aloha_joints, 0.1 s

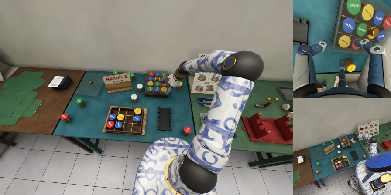R joints 24 44 31 100 -10 28 18, 599 50 115, 23 26 -94, 95 -25 16, 70, tips 0 -43 147, 38 21 147, -37 21 147. Torso joints 580. Base. Camera 12 157 794, 58 5 -81, 8 -100 0
[0.426, 0.775, 0.535, 1.737, -0.179, 0.487, 0.317, 0.49, 0.000, -0.043, 0.147, 0.038, 0.021, 0.147, -0.037, 0.021, 0.147, 0.580, 0.000, 0.000, 0.000]

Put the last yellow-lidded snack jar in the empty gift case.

[0.419, 0.857, 0.496, 1.549, -0.185, 0.592, 0.302, 0.49, 0.000, -0.043, 0.147, 0.038, 0.021, 0.147, -0.037, 0.022, 0.147, 0.580, 0.000, 0.000, 0.000]
